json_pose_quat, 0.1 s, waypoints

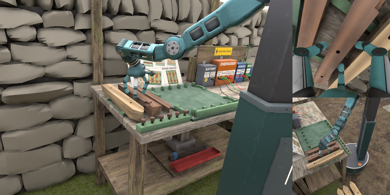R 435 361 53, 0 0 -100, -43 90 0, 84, tips 0 -50 152, 44 25 152, -44 25 152. Base. Camera -528 431 388, 93 -13 -35, -11 -99 6
{"arm": {"position": [0.435, 0.361, 0.053], "rotation": [0.000, -0.221, 0.975, -0.001], "gripper": 0.084, "thumb": [0.000, -0.050, 0.152], "index": [0.044, 0.025, 0.152], "middle": [-0.044, 0.025, 0.152]}, "base": [0.000, 0.000, 0.000]}

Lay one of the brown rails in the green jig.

{"arm": {"position": [0.435, 0.361, 0.044], "rotation": [0.001, -0.225, 0.974, 0.000], "gripper": 0.059, "thumb": [0.000, -0.037, 0.152], "index": [0.032, 0.019, 0.152], "middle": [-0.032, 0.018, 0.152]}, "base": [0.000, 0.000, -0.001]}
